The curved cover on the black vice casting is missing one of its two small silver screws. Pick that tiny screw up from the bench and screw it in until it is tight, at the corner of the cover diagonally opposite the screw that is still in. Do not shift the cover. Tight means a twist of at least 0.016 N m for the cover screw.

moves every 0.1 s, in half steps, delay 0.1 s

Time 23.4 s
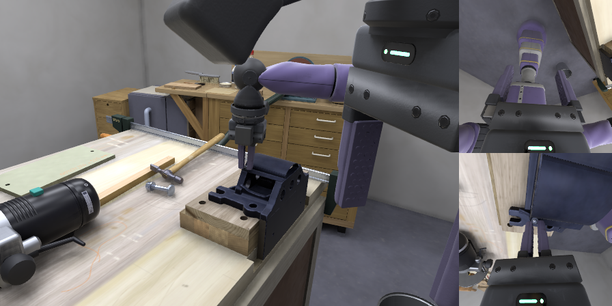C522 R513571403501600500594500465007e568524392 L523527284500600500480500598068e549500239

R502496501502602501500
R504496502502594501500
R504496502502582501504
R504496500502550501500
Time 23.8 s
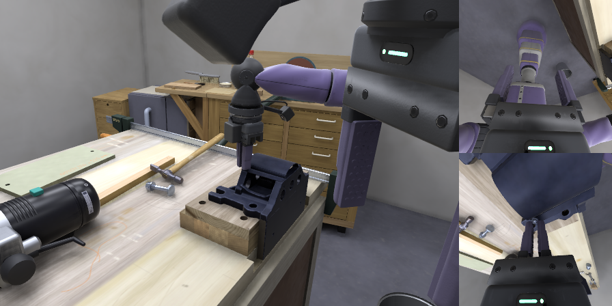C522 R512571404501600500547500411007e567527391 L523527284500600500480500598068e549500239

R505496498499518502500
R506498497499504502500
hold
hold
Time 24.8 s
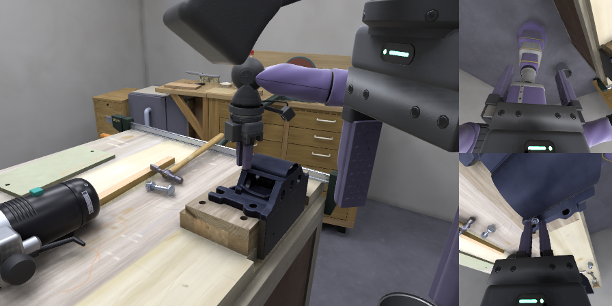C522 R512571404500600500559500419011e567526391 L523527284500600500480500598068e549500239

R513498493500406500500
R512498495499420502497
R511498497499450502500
R508498498500488500497
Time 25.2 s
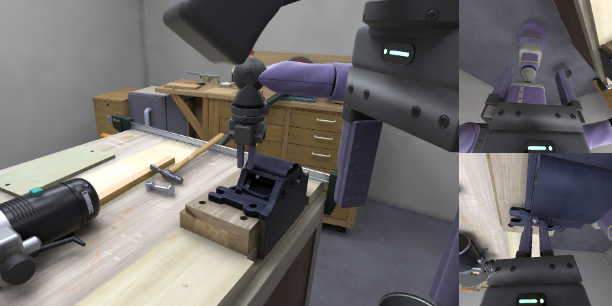C522 R513571403500600500597500477007e569523392 L523527284500600500480500598068e549500239

R505498498500538500500
R503498499500578500500
R502498501500598500500
R502498501500600500500
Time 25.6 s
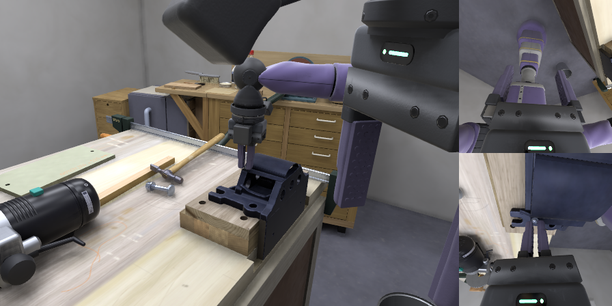C522 R513571403500600500590500456006e568524392 L523527284500600500480500598068e549500239

R502498501502594501500
R504498502502582501504
R504498500502550501500
R505498498500512500500
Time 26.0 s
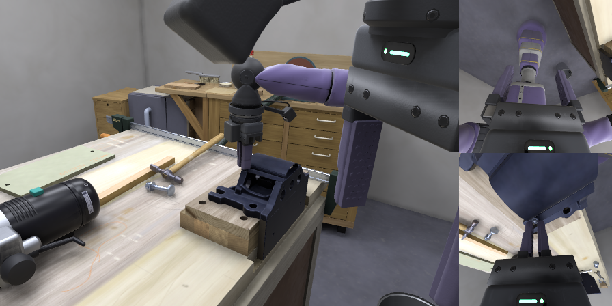C522 R512571404500600500546500411006e567527390 L523527284500600500480500598068e549500239

R507498495500462500500
R508498493500422500500
R511498492500404500500
R513498493499400502500
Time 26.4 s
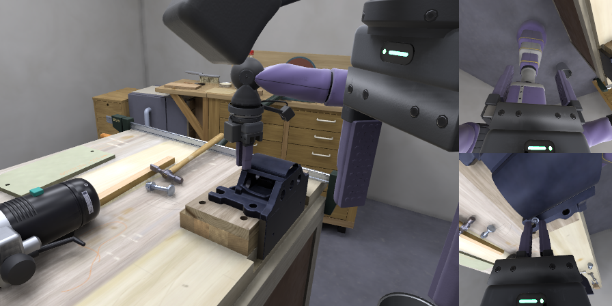C522 R512571404501600500559500419010e567527391 L523527284500600500480500598068e549500239

R513498493499406502500
R512498495500420500497
R511498497500450500500
R508498498500486500500
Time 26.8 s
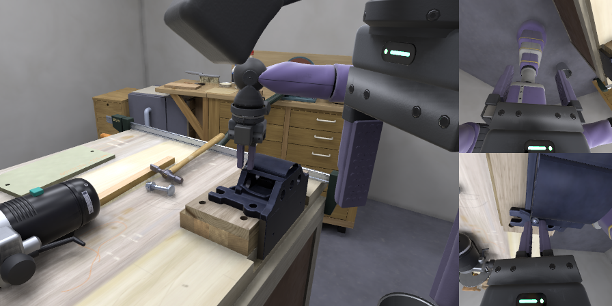C522 R513571403500600500597500476010e568524392 L523527284500600500480500598068e549500239

R504498497500536500497
R503498499500578500500
R502498501500598500500e489508494
R502498501502602501500
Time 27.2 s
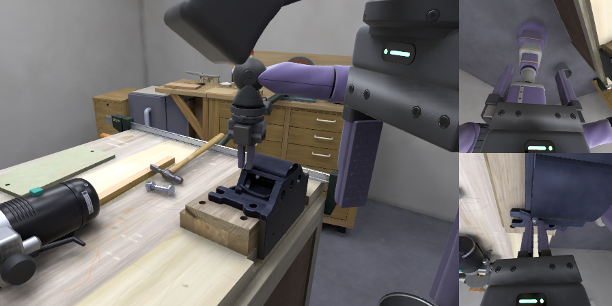C522 R513571403501600500590499456006e568525391 L523527284500600500480500598068e549500239

R502498501502594501500
R504498502499580502504
R504498500499550502500
R505498498502512501500
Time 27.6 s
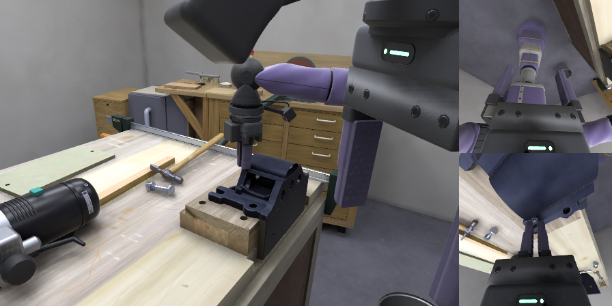C522 R512571404500600499541499409006e567526391 L523527284500600500480500598068e549500239

R507498495502462501500
R508498493502422501500
R510498494500404500500
R513498493500402500500
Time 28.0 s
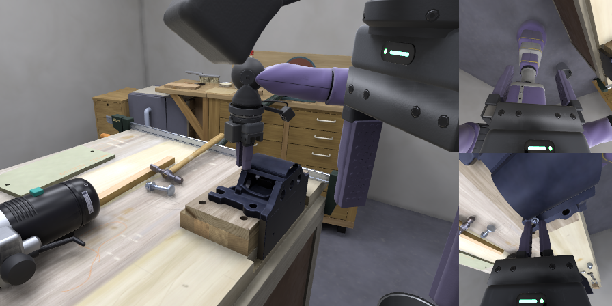C522 R512571404500600500552500415010e567526391 L523527284500600500480500598068e549500239

R513498493500408500500
R512498495500420500497
R509498496500450500500
R508498498500488500500
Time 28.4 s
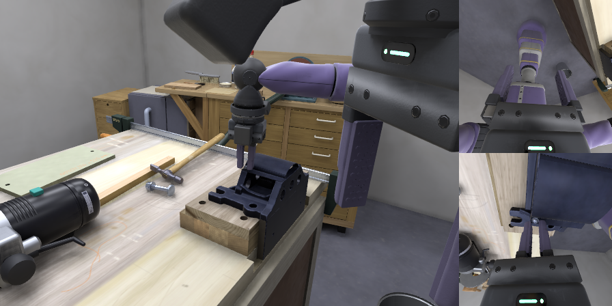C522 R513571403500600500595500469010e568524392 L523527284500600500480500598068e549500239

R504498500500536500497
R502498501500576500500
R502498501500596500500
R501498503502602501500
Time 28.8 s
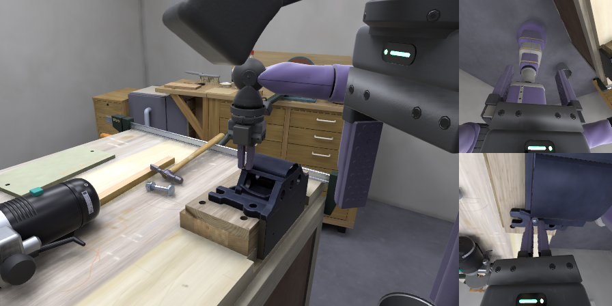C522 R512571403501600500590499456007e568525391 L523527284500600500480500598068e549500239

R503498504502594501500
R504498502501580503504
R504498500502548501500
R505498498500518500500
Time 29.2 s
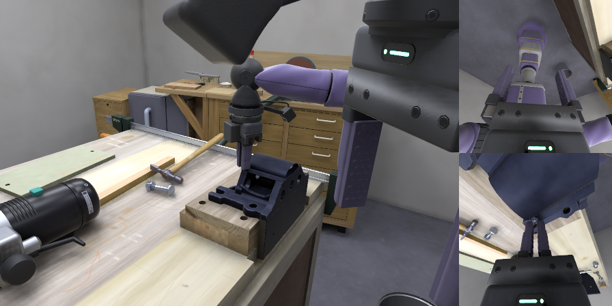C522 R512571404501600500547500412006e567527390 L523527284500600500480500598068e549500239

hold
hold
R506498497502500501500
hold
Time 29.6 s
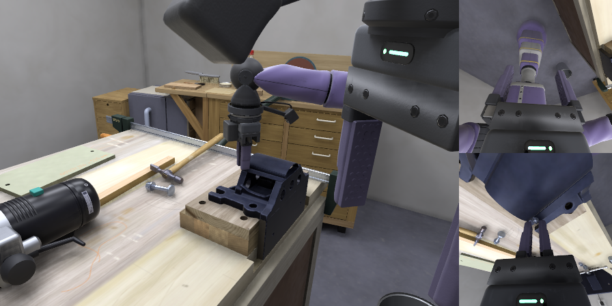C522 R511571405500600500533499406010e566528390 L523527285500600500480500598068e549500239

R508498498
hold
hold
R507498495500460500500
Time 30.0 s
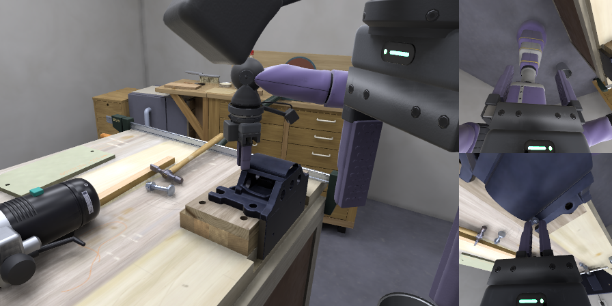C522 R512571404500600500533500406010e567527390 L523527284500600500480500598068e549500239

R508498493500418500500
R511498492500402500500
R513498493500402500500e504486505
R512498495500408500500
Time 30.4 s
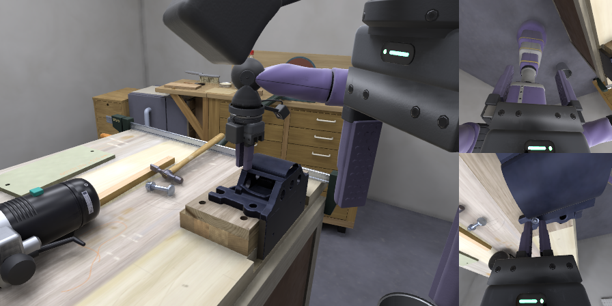C522 R512571404500600501574500432010e567526391 L523527284500600500480500598068e549500239

R512498495497420501497
R512498495497452501500
R508498498500488500497
R505498498500536500500
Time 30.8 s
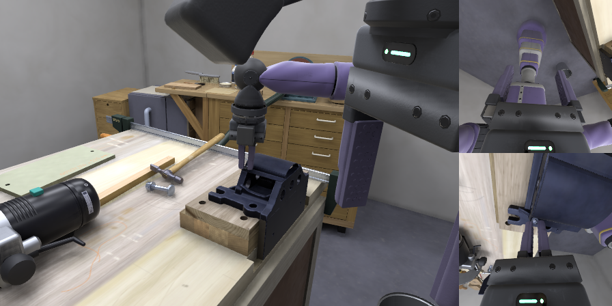C522 R513571403500600500598500480007e569523392 L523527284500600500480500598068e549500239

R503498499502576501500
R502498501502596501500
R502498501500600500500
R502498501500592500500
